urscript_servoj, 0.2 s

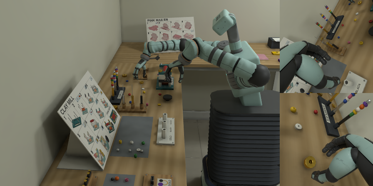R joints 92 53 -60 79 105 -70 20, 671 -115 45, 0 0 -100, 70 71 0, 46, tips 13 10 104, 20 68 105, 5 69 105. L joints 82 120 -40 114 144 -80 24, 452 360 228, 0 0 -100, -91 43 0, 40, tips 12 -13 104, 20 -66 105, 5 -66 105. Torso joints 127. Base. Camera 468 1680 783, 10 -90 -43, -99 -10 -2
servoj([1.6080, 0.9218, -1.0461, 1.3811, 1.8357, -1.2289, 0.3435]) # right
rq_move(109) # right
set_thumb([0.013, 0.010, 0.104]) # right
set_index([0.020, 0.068, 0.105]) # right
set_middle([0.005, 0.069, 0.105]) # right
servoj([1.4246, 2.0882, -0.6905, 1.9845, 2.5115, -1.4036, 0.4254]) # left
rq_move(128) # left
set_thumb([0.012, -0.013, 0.104]) # left
set_index([0.020, -0.066, 0.105]) # left
set_middle([0.005, -0.066, 0.105]) # left
set_torso([0.127])
set_base([0.000, 0.000, 0.0000])

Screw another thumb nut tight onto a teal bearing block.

servoj([1.5767, 0.9190, -1.0593, 1.4284, 1.7800, -1.1912, 0.3790]) # right
rq_move(136) # right
set_thumb([0.013, 0.015, 0.104]) # right
set_index([0.020, 0.063, 0.105]) # right
set_middle([0.005, 0.064, 0.105]) # right
servoj([1.4244, 2.0874, -0.6902, 1.9840, 2.5113, -1.4042, 0.4258]) # left
rq_move(129) # left
set_thumb([0.013, -0.013, 0.104]) # left
set_base([0.000, 0.000, -0.0004])
